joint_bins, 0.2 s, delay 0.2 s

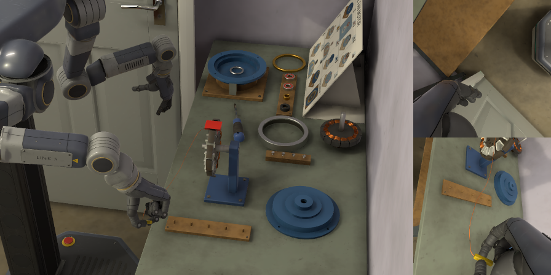R joints 94 101 -97 108 103 -52 -48, 402 -393 977, 10 -35 -93, 60 77 -22, 0, tips 19 37 105, 20 53 108, 7 46 62, -10 43 56, -22 41 51. L joints -42 -16 75 102 4 -101 -40, 188 422 743, -71 19 -68, -69 1 73, 96, tips 15 12 123, 21 -106 124, 4 -106 125, -12 -107 122, -28 -104 102. Torso joints 575. Base. Camera 718 -1451 2082, -14 78 -61, 99 17 0

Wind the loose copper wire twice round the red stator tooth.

126 127 128 125 128 127 127 0 128 128 128 128 128 128 128 128 128 128 128 128 128 128 128 129 128 127 128 128 128 128 255 128 128 128 128 128 128 128 128 128 128 128 128 128 128 128 128 128 128 128
